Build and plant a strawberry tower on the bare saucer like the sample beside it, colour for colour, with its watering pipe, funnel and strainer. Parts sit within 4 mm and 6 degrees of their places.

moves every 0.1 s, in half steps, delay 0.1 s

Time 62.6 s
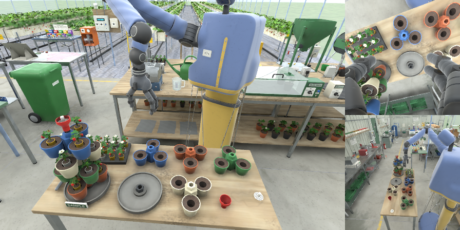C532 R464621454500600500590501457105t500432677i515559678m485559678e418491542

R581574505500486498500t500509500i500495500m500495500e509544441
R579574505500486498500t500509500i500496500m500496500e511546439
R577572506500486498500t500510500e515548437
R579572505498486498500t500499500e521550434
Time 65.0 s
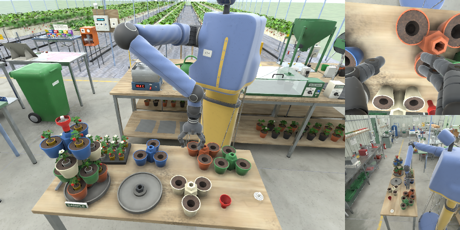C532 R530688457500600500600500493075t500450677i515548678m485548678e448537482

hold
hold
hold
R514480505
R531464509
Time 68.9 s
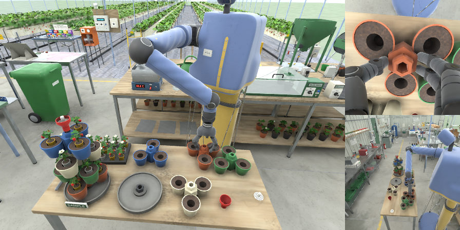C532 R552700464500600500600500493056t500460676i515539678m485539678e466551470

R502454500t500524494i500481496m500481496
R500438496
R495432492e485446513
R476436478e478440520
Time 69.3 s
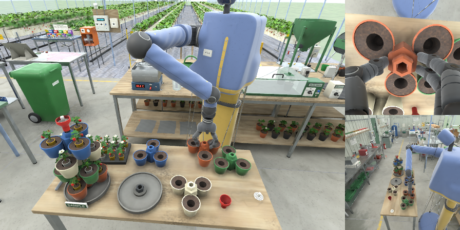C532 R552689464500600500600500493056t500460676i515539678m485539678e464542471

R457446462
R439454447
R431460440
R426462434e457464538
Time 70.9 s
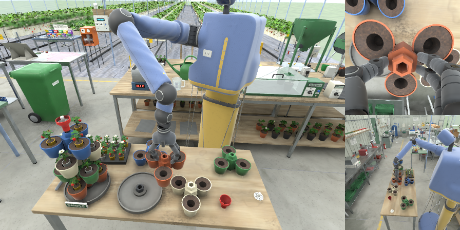C532 R487670410500600501600500493056t500460676i515539678m485539678e443524489

R424502432e495546492
R424506432498502502500e499554488
R422508434e510544481
R428510438e520536476
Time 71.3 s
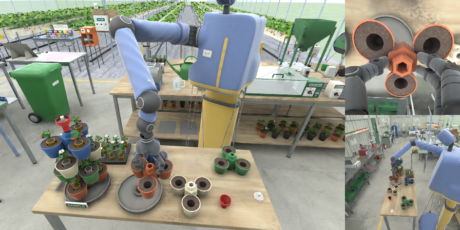C532 R470672395500600501600500492056t500460676i515539678m485539678e443532487

R435510441e518550476
R450510456e516554479
R465508471
R485502485
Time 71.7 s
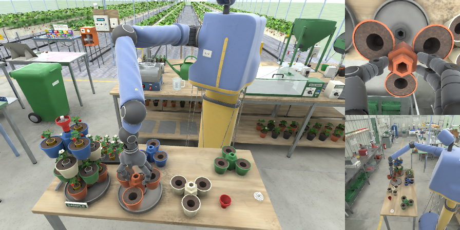C532 R458675385500600501600500492056t500460676i515539678m485539678e446540484

hold
hold
hold
hold
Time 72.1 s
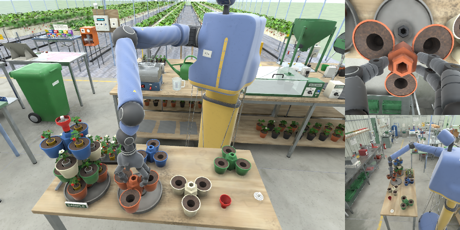C532 R457675384500600500600500492056t500460676i515539678m485539678e446540483

hold
R504504524
R506514550
R506524566
R508530568
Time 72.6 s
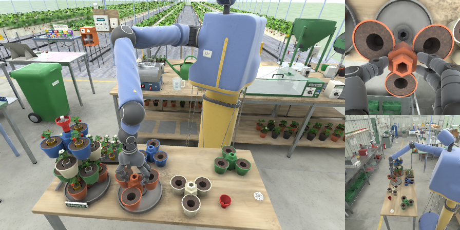C532 R458678391499600500600501492056t500460676i515539678m485539678e440541489

R506536552
R506538528e494526502
R505534510e503526494
R504528502e503526494
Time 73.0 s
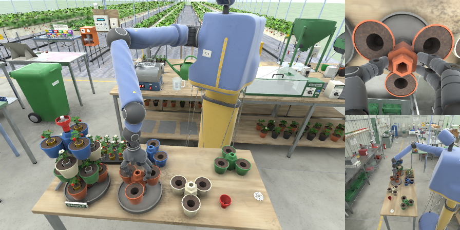C532 R458686400500600500600501492056t500460676i515539678m485539678e436545491

R502524502e505528494
R504522504e505524494
R504510502e505516494
Re505506494
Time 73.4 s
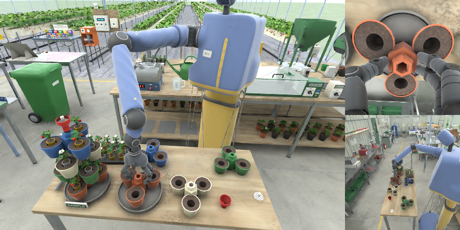C532 R458692400499600500600501492056t500460676i515539678m485539678e437548491

hold
hold
R502498502t500518496i500485497m500485497
Rt500506499i500495499m500495499
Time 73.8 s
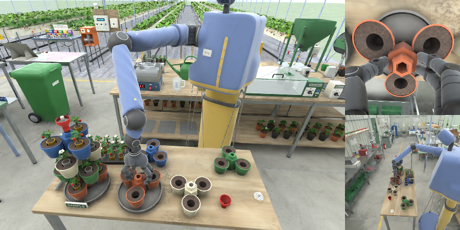C532 R458692400499600500600501492056t500460676i515539678m485539678e437548490

R502496502t500499500i500501500m500501500
R502494502t500498500i500502500m500502500
R502492502t500497500i500503500m500503500
R502488500i500503500m500503500
R504480500t500498500
R504472502
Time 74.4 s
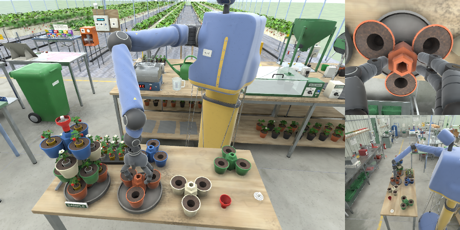C532 R458691400500600500600501492063t500456676i515542678m485542678e436546491

R504458502
R502448502
R495448514500502500500
R489458535500504500500
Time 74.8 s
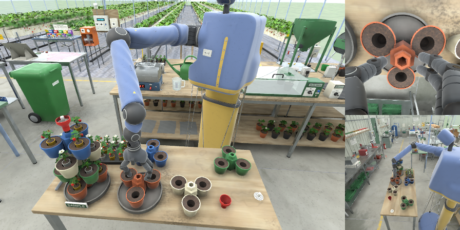C532 R458682400499600500600501492065t500456676i515543678m485543678e434540494

R477472560500508500500
R469482579500512500500e449482561
R461488590500516500500
R462492596502518500500
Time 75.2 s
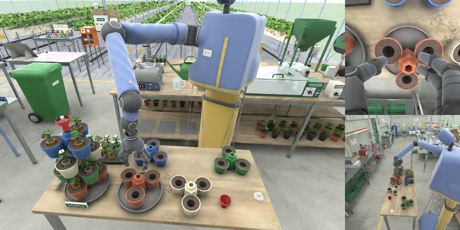C532 R452677414499600499599501485065t500456676i515543678m485543678e423536508

R460494594502518500500
R462500596502520500500e448502577
R462502596502520500500e451500580
R462502596500520500500e453502584
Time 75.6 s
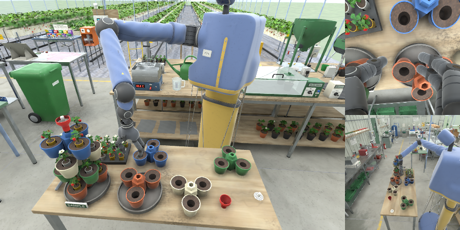C532 R443677435499600500596501471065t500456676i515543678m485543678e411535525

R460502596500522500500e453506590
R460502596502522500500e457508590
R462504596502520498500
R462506594502520500500e458538602
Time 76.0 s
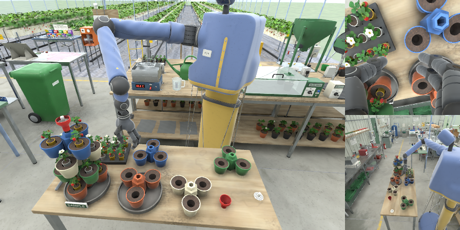C532 R434678455499600499590500456065t500456676i515543678m485543678e401536546

R462508594502518500500e463542604
R462512594500518500500e470526601
R465516589500516500500e476536596
R469518581502512502500e480550590
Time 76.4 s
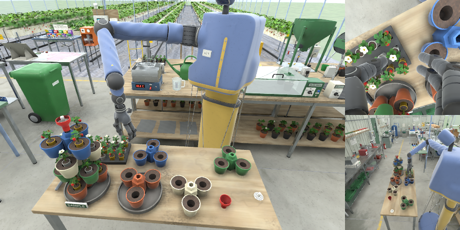C532 R426680473500600499584500445065t500456676i515543678m485543678e396541563

R477524560502508500500e487538563
R485522535500506500500e495522535
R495514514
hold
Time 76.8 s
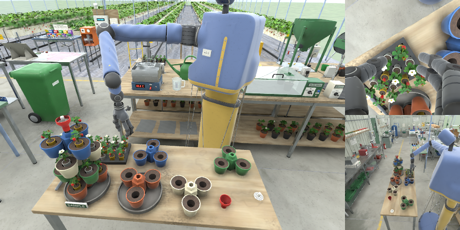C532 R420686487500600500579500439065t500456676i515543678m485543678e393548578

hold
hold
hold
R502496502
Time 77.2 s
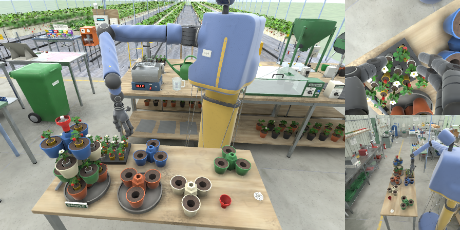C532 R420686487500600500579500439065t500456676i515543678m485543678e393548578

R502496502
R502496502
hold
R504496502
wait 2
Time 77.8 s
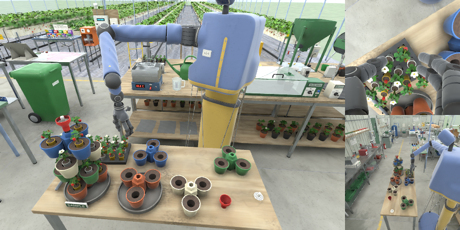C532 R420686487500600500579500439065t500456676i515543678m485543678e393548578

R500520500t500505500i500495500m500495500
R498548500502502500500
R500568502t500505500i500495500m500495500
R504572502i500498500m500498500e502542482
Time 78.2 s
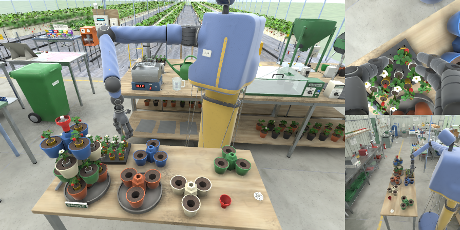C532 R419695487500600501579501439056t500460676i515539678m485539678e393553575

R504562502t500509498i500493499m500493499e503534484
R502548502t500515497i500489498m500489498e503526486
R502534502t500514497i500488498m500488498
R504522500t500494502i500503501m500503501
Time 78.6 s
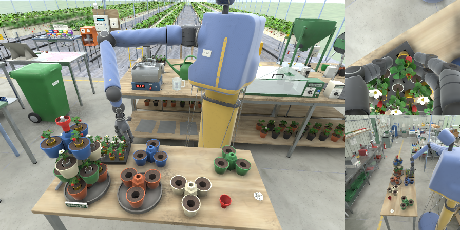C532 R419707487500600501579501439034t500473674i515529676m485529676e393559572

hold
R502502500
R502496500
Rt500499500
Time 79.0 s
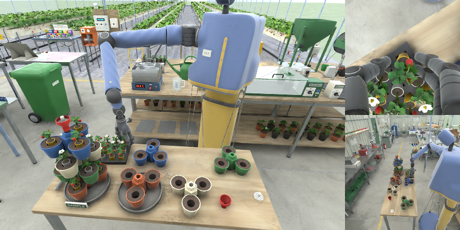C532 R419709488500600501579501439051t500462677i515536678m485536678e394560572

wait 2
Rt500506500i500495500m500495500
hold
Ri500495500m500495500
Rt500506500i500495500m500495500
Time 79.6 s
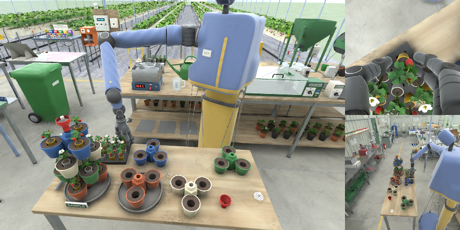C532 R419709487500600501579500439043t500467677i515532678m485532678e394560572

Rt500505500i500495500m500495500
Rt500506500i500495500m500495500
Rt500506500i500495500m500495500
Rt500505500i500495500m500495500
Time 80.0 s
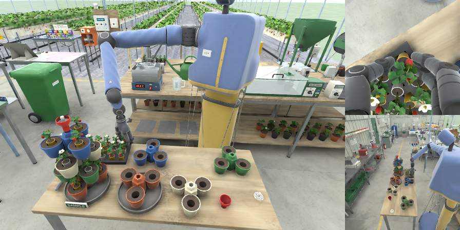C532 R419709487500600501579500439029t500474677i515526678m485526678e394560572

Rt500505500i500495500m500495500
Rt500501500i500495500m500499500
Ri500499500
Rt500504498i500498499m500497499
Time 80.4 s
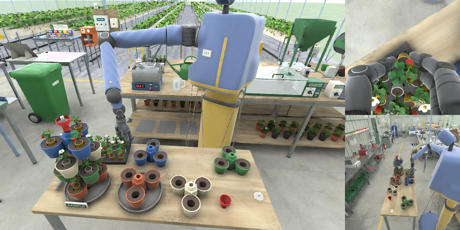C532 R419709487500600501579500439025t500476677i515522678m485525678e394560572

Rt500507498i500497499m500495499
Rt500506498i500497499
R502484500
R504462500
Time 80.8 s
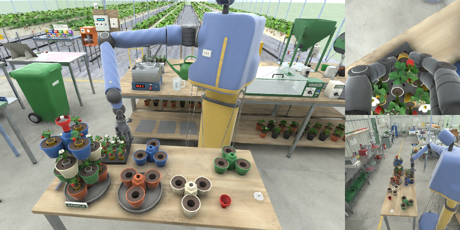C532 R419708488500600501579501439024t500477677i515523678m485524679e394560572

R504436500
R504412502
R502396502
R504392502t500505498i500496498m500494498e498444524
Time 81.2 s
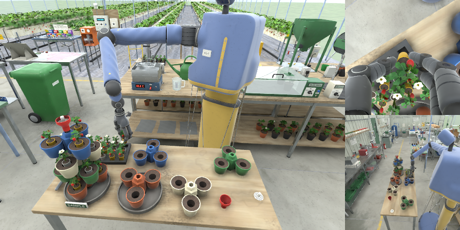C532 R419691487500600500579500439024t500477677i515523678m485524679e393552578

R509404487502496500500t500506498e502446500
R515418465502494500500e506458473
R525436438502490500500e509470445
R531450415500488500500e515478420
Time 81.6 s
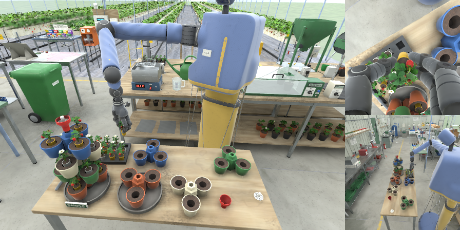C532 R422673481500600500582500442023t500477676i515522677m485524678e394542574

R538462402500486502500e520482406
R540470400500486502500e524486402
R540476400500484500500e528492401
R540480398500484500500e532494401
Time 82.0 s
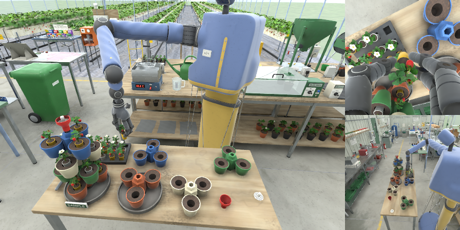C532 R429667459499600501587501451023t500477676i515522677m485524678e399538553

R540486398500482500500e536494403
R540488398498482500500
R539490396498482500500
R541492396498482500500
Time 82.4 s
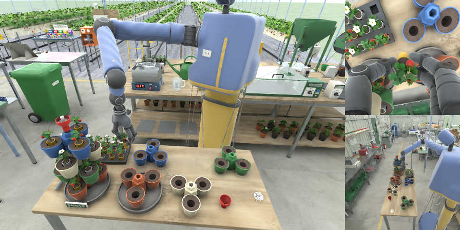C532 R437665437500600501593500463023t500477676i515522677m485524678e407537531

R541494396498482502500e554504403
R540498398498482502500e558504405
R539500396498484500500e562510406
R540504398498484500500e566516408
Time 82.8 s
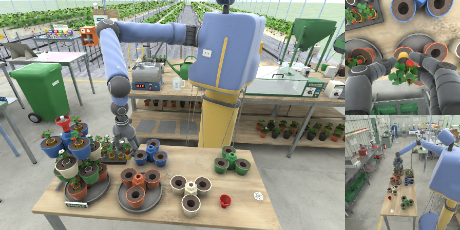C532 R445665414500600501597500476023t500477676i515522677m485524678e420537511

R540510398498484502500e572524408
R540516398498484502500e579526409
R538524404498486500500
R533534413498488500500
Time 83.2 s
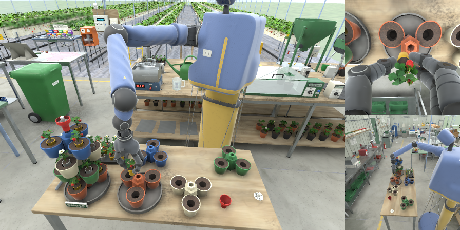C532 R453669392500600501599500487023t500477676i515522677m485524678e436542492

R524542434498492502500
R517542462498494502500
R509532485
R502514498
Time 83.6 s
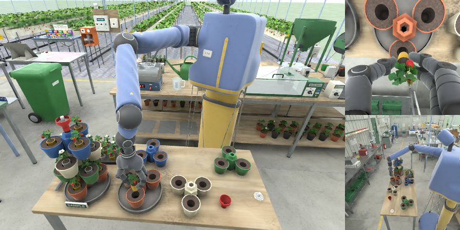C532 R457677382500600501600500492023t500477676i515522677m485524678e446549483

hold
hold
hold
hold
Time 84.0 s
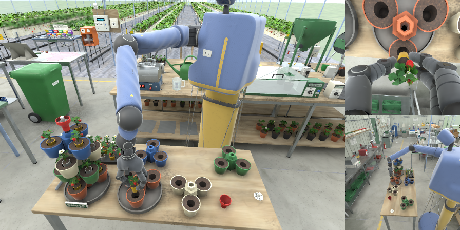C532 R457678382499600500600501492023t500477676i515522677m485524678e446549483

hold
hold
R502498502
hold
hold
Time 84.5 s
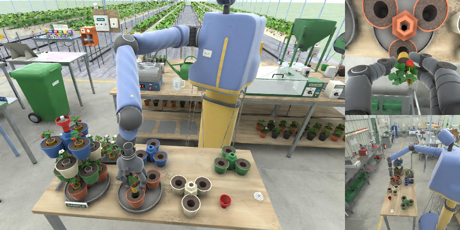C532 R457678381499600500600501492023t500477676i515522677m485524678e446550483

hold
R502522502500498500500
R500548504
R500556504
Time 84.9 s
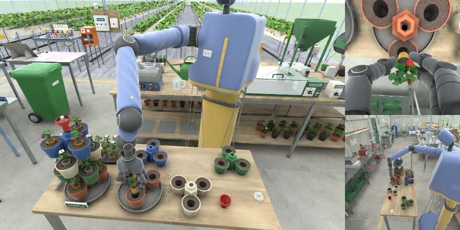C532 R456684382500600501600500493023t500477676i515522677m485524678e447553482

R502544500498500500500
R504534502e512526495
R502522502
R502510502
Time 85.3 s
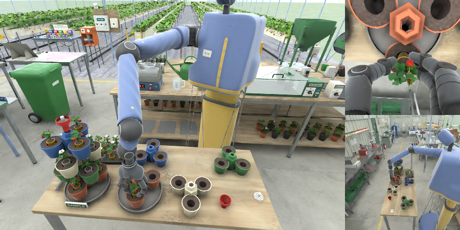C532 R456692382500600500600500493023t500477676i515522677m485524678e448558481

hold
Ri500497500m500494498
hold
Rt500504499i500498500m500495499
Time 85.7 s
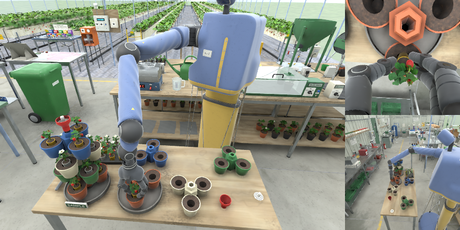C532 R456693382500600500600500493023t500477676i515522678m485524678e448559481

R504496502t500501500i500499500m500498500
R504494502t500499500i500501499m500501500
Rt500498500i500502500m500502500
R502494502t500497500i500504500m500504500
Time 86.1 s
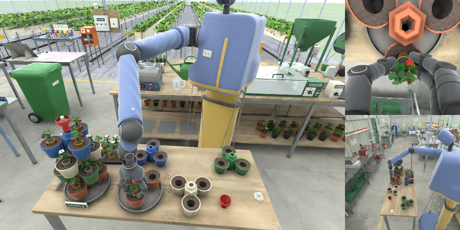C532 R456692382500600500600500493026t500475677i515523678m485525679e448558481

R502492502t500496500i500505500m500504500
R502490500t500488500i500512500m500511500
R504488502t500489500
R504484502
